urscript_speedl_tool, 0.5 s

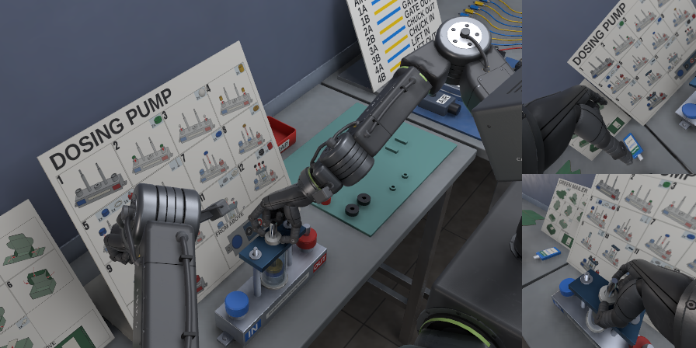R 5 780 711, -19 90 -39, -90 0 43, 18, tips 14 18 91, 15 59 92, 5 38 52, -9 36 47, -18 35 43. L -168 632 534, 0 100 0, 65 0 -76, 60, tips 13 11 103, 13 -87 104, 5 -37 62, -9 -34 56, -18 -33 50. Base. Camera 934, -1 66 75, 100 2 0

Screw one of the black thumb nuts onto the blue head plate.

speedl(in_tool([-0.100, -0.032, -0.087, 0.03, -0.18, -0.07]), a=5) # right
rq_move(146) # right
set_thumb([-0.002, -0.019, 0.004]) # right
set_index([-0.004, 0.026, 0.002]) # right
set_middle([0.000, -0.002, 0.016]) # right
set_ring([0.000, -0.002, 0.013]) # right
set_little([-0.002, -0.001, 0.007]) # right
speedl(in_tool([0.001, 0.001, 0.000, 0.00, 0.00, 0.00]), a=5) # left
rq_move(65) # left
set_thumb([0.000, 0.000, 0.000]) # left
set_index([0.000, 0.000, 0.000]) # left
set_middle([0.000, 0.000, 0.000]) # left
set_ring([0.000, 0.000, 0.000]) # left
set_little([0.000, 0.000, 0.000]) # left
set_base([0.000, 0.000, 0.000])
